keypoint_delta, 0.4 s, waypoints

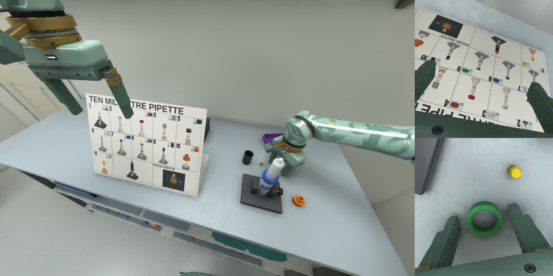R 282 470 312, 1 100 0, -41 0 91, 58. L -228 165 252, 0 100 0, -99 0 11, 110. Base. Camera 485, 0 70 71, 100 0 0

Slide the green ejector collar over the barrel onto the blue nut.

R500500500476499553524499448
